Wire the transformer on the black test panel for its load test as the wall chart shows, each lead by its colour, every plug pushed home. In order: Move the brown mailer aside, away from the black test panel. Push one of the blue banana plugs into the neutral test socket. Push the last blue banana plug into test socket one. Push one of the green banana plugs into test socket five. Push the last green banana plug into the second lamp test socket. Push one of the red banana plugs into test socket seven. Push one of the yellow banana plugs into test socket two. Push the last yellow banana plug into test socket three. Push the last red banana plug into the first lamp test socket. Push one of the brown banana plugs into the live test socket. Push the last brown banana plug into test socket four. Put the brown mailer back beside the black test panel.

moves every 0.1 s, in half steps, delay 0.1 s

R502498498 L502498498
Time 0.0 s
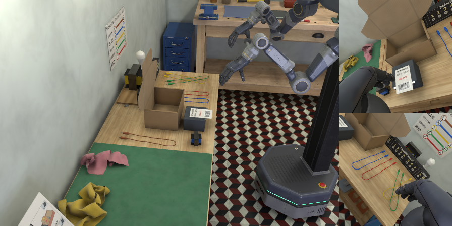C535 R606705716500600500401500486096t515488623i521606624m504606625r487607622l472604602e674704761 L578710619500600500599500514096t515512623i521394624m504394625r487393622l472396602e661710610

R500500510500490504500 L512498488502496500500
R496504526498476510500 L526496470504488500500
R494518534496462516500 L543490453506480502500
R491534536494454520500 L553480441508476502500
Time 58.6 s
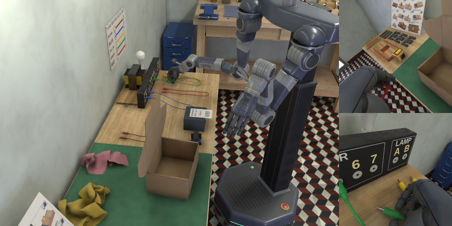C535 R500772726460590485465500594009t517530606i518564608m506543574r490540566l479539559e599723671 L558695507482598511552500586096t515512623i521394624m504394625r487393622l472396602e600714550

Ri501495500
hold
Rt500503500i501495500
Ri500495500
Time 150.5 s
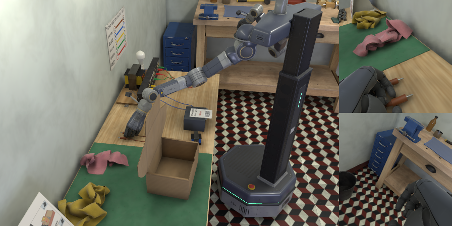C535 R621722799479598497488501599009t518530607i518564608m506543574r490540566l478540559e680735765 L443771590459591511526500597009t517470606i518436608m506457574r490460566l478461560e538723652

L504504500
hold
Li500499500
hold
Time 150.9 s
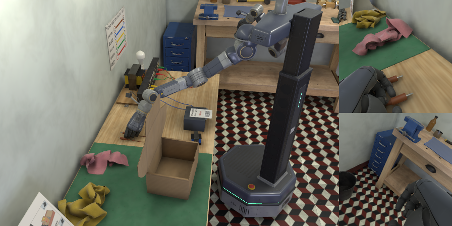C535 R621722799479598497488501599009t518530607i518564608m506543574r490540566l478540559e680735765 L443772590459591511526500597008t518470606i518436608m506457574r490460566l478461560e538724652

Lt500496500i501505500
Lt500496501i500504501
Li500504501
Lt499497500i500505500
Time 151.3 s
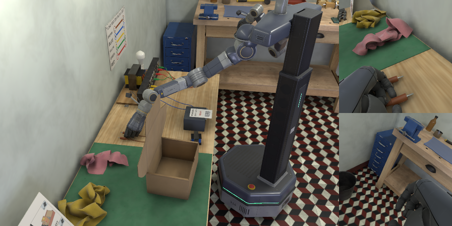C535 R621722799479598497488501599009t518530607i518564608m506543574r490540566l478540559e680735765 L443772590459591511526500597004t518467606i518440608m506457574r490460566l478461560e538724652

L502504500
Lt499500500i500501500
Lt500500499i500501499m500500499r500500499
Lt501498498i501503498m500500497r500500497l501500498
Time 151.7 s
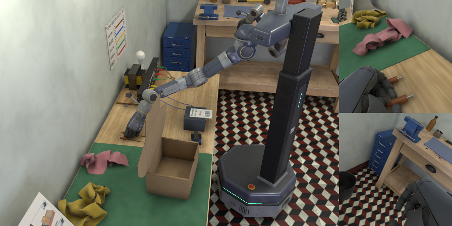C535 R621722799479598497488501599009t518530607i518564608m506543574r490540566l478540559e680735765 L443772590459591511526500597002t518466606i518442608m506457574r490460566l478461560e538724651

Lt501496497i501505497
Lt500496498m500500497r500500497l501500497
L502496500t500495498i501505498m500500497r500500497
L502488500500498500500i501505499m500500497r500500497l501500498e496492508
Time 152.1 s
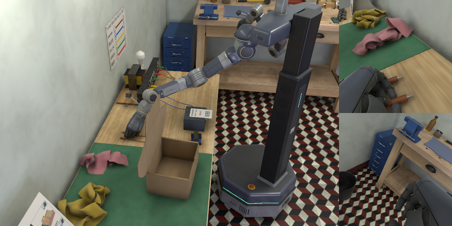C535 R621722799479598497488501599009t518530607i518564608m506543574r490540566l478540559e680735765 L443772590459591511526500597001t518465605i519443606m506457571r490460563l479461557e538724651

L502472502t500496499i500504499m500500497r500500497l500500498
L504456502t500498500i500502500m500500497r500500497l500500498
L512444512504500500500t500499500m500500497l500500498
L524438528506498498500m500499498r500499499l500499499
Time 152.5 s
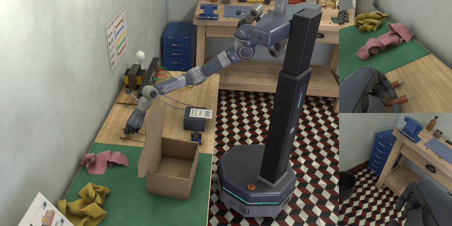C535 R621722799479598497488500599009t518530607i518564608m506543574r490540566l478540559e680735765 L443766591459591511525499597001t518466606i518443608m507456567r490460560l479460554e537722654

L543450547508498496500m500499500
L563472557508498496500t500497498r500498500
L573488561510496496500i500503498r499499499l500499499
L577496561510496494500t501496498i501504498m500500499r499499498e549526555
